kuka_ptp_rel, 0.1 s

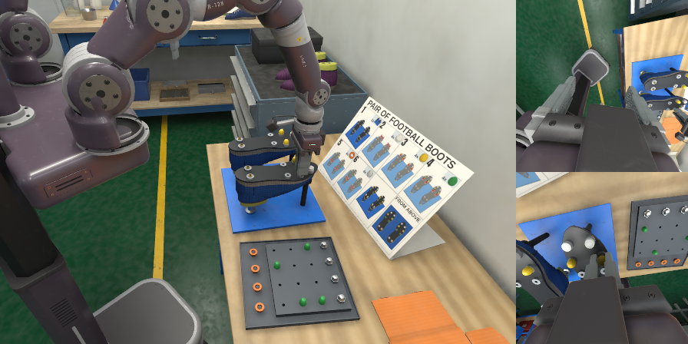R joints 22 47 20 85 0 28 13, 463 -353 184, 0 0 -100, -58 -82 0, 14. L joints -9 10 6 122 0 42 44, 371 138 391, 0 0 -100, 57 -82 0, 94. Torso joints 890. Base. Camera -140 -749 724, 58 53 -62, 69 -72 3

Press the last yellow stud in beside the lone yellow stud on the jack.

R: PTP_REL {A1 0.00, A2 0.34, A3 -0.01, A4 -0.27, A5 0.00, A6 -0.05, A7 -0.01}
R: GRIP(0.3)
